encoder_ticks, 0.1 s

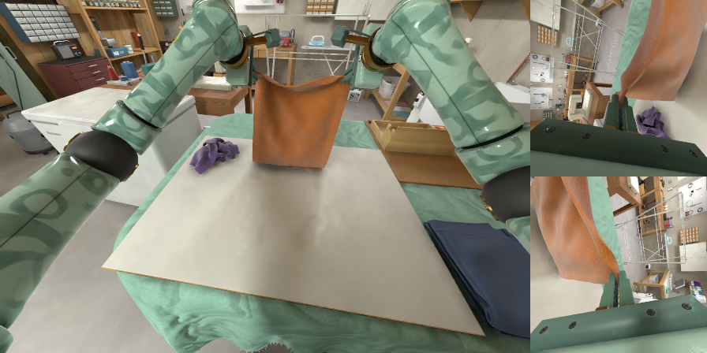R joints 94 19 -47 78 65 -94 -25, 738 -128 1176, 84 15 -52, 53 0 85, 4. L joints 94 18 -47 78 65 -95 -24, 738 123 1171, 84 -13 -53, -53 0 -85, 3. Torso joints 258. Base. Head 8 42. Camera 183 12 1299, 74 10 -67, 14 -99 0
3115,2261,1513,2936,2790,980,1763,4,3113,2250,1508,2933,2782,970,1778,3,258,0,0,2048,2139,2525

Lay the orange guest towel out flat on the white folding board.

3090,2279,1511,2991,2821,932,1808,0,3088,2267,1507,2984,2813,921,1822,0,258,0,0,2048,2139,2525
